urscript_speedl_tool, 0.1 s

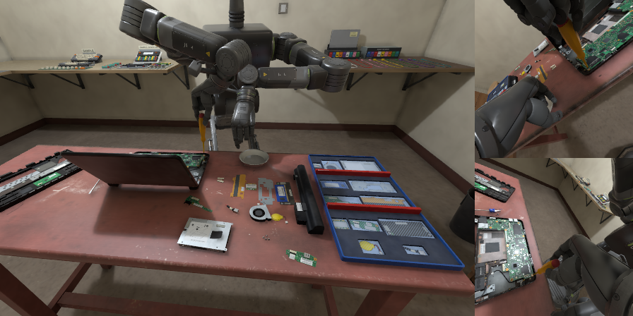R -118 256 631, -13 99 -3, -69 -7 72, 8, tips 15 30 124, 16 61 126, 7 45 63, -10 43 56, -22 41 51. L -3 356 657, 0 100 0, 18 0 98, 9, tips 15 -30 125, 15 -64 126, 6 -43 75, -10 -40 66, -21 -39 60. Base. Camera 399, -1 54 84, 100 2 0

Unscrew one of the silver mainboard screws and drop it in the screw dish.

speedl(in_tool([0.007, -0.005, 0.004, 0.00, 0.00, 0.00]), a=5) # right
rq_move(255) # right
set_thumb([0.000, 0.000, 0.000]) # right
set_index([0.000, 0.000, 0.000]) # right
set_middle([0.000, 0.000, 0.000]) # right
set_ring([0.000, 0.000, 0.000]) # right
set_little([0.000, 0.000, 0.000]) # right
speedl(in_tool([0.001, -0.005, 0.003, 0.00, 0.00, 0.00]), a=5) # left
rq_move(230) # left
set_thumb([0.000, 0.000, 0.000]) # left
set_index([0.000, 0.000, 0.000]) # left
set_middle([0.000, 0.000, 0.000]) # left
set_ring([0.000, 0.000, 0.000]) # left
set_little([0.000, 0.000, 0.000]) # left
set_base([0.000, 0.000, 0.00])
